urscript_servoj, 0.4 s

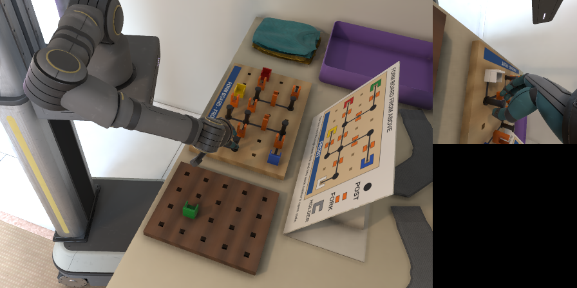R joints 98 79 62 114 -28 44 -146, 393 -96 821, 58 15 -80, -25 97 0, 27, tips 13 19 104, 18 59 105, 4 60 105. Torso joints 577. Base. Camera 304 -762 1573, 4 65 -76, 100 0 6
servoj([1.7173, 1.3825, 1.0747, 1.9881, -0.4875, 0.7663, -2.5553])
rq_move(168)
set_thumb([0.013, 0.019, 0.104])
set_index([0.018, 0.059, 0.105])
set_middle([0.004, 0.060, 0.105])
set_torso([0.577])
set_base([0.000, 0.000, 0.0000])

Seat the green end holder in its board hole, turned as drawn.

servoj([1.8129, 1.2397, 1.1138, 2.1580, -0.4260, 0.5603, -2.3587])
rq_move(145)
set_thumb([0.013, 0.015, 0.104])
set_index([0.018, 0.063, 0.105])
set_middle([0.004, 0.063, 0.105])
